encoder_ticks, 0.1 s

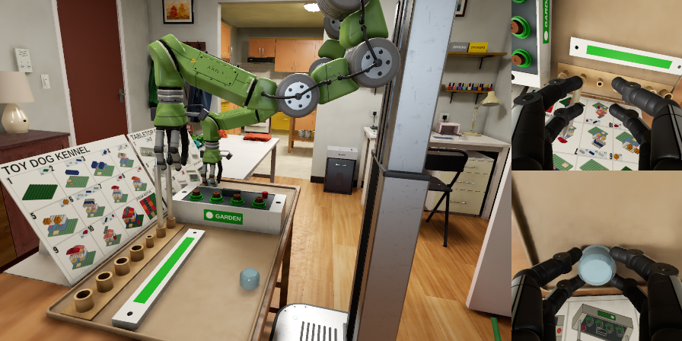R joints 2 14 32 28 154 88 63, 555 -213 29, 0 0 -100, 1 100 0, 30, tips 19 -24 147, 18 23 147, -18 22 147, -18 -22 147. L joints 11 -25 78 58 57 -144 -31, 458 271 249, 0 0 -100, -22 98 0, 32, tips 19 24 147, 18 -24 147, -18 -24 147, -18 24 147. Torso joints 824. Base. Camera 82 923 453, 23 -93 -29, -97 -25 3
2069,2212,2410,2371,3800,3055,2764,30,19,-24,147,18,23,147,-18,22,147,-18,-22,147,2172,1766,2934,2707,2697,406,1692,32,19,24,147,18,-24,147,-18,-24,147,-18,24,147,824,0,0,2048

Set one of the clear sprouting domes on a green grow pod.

2067,2210,2413,2372,3798,3058,2764,12,19,-13,144,18,10,143,-18,8,142,-18,-11,143,2172,1766,2934,2707,2697,406,1692,32,19,24,147,18,-25,147,-18,-25,146,-18,23,147,824,0,0,2048
